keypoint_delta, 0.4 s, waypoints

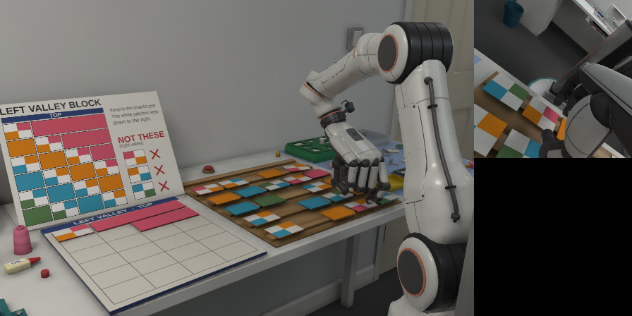R 312 442 1103, -1 100 1, 63 1 -77, 33, tips 22 29 161, 22 105 162, 9 62 105, -14 57 94, -30 56 84. Base. Camera 479, 1 30 96, 100 -2 0

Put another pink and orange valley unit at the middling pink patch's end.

R513502502501501507499501495t501499500i500500500m500500500r500500500l500500500 B500500500
